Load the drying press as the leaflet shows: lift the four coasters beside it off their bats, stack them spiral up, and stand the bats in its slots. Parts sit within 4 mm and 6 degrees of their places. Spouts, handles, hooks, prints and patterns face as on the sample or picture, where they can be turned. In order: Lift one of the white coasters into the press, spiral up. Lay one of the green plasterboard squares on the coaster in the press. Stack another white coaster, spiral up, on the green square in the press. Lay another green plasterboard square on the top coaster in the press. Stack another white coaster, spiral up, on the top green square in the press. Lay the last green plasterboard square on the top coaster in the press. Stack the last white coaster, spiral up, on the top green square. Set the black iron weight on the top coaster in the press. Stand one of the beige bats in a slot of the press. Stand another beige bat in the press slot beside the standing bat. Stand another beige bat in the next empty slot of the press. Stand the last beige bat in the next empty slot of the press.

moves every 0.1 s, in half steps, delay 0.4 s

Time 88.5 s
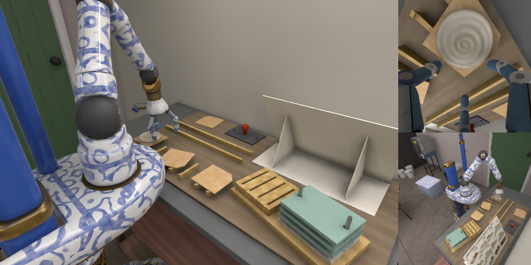C528 R453626493511599500549494587094t500445646i548527647m452528646e424499449

R484510500502498498500
R476506499
R468502499500500500500
R462500500
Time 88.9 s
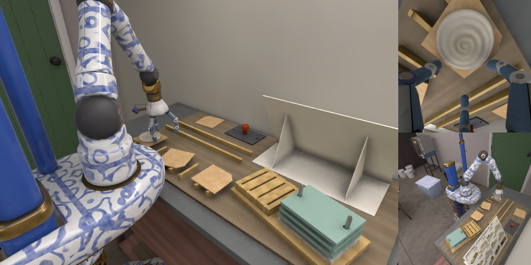C528 R453627493511599501549494587094t500445646i548527647m452528646e424500450

R458500500
R464500498
R472500499t500498501i502501500m498501500
R484500498t500491500i508505499m493504500
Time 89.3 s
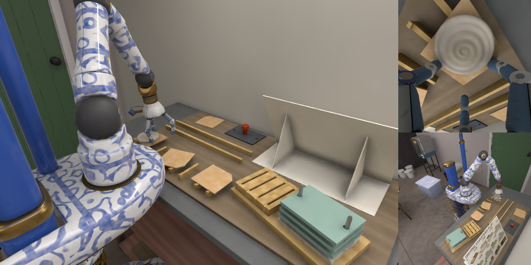C528 R448629494512599501548493587094t500445646i548527647m452528646e421501450

R494500499t500486500i511507500m489506500
Rt500490500
hold
hold
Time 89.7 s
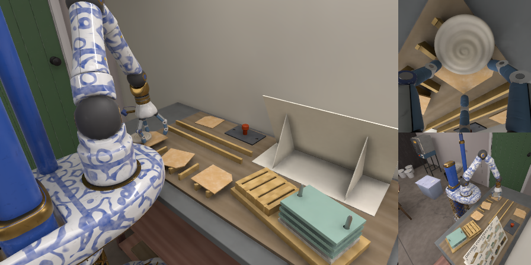C528 R440629494512599501548493587095t500444646i548527647m452528646e417500449

Rm499501500
R498500500
R490500499
R480500500500502500500
